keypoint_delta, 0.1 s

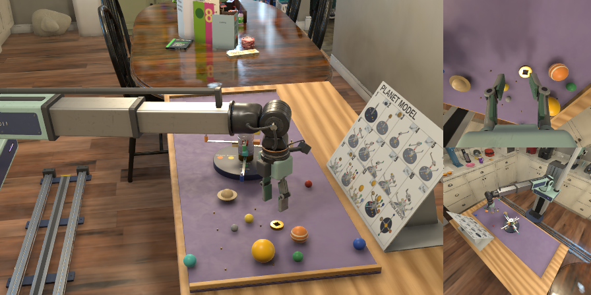R 120 746 1125, 2 100 2, 59 1 -81, 48. Camera 819, -1 47 88, 100 2 0

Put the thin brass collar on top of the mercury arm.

R507512481493501493496500495
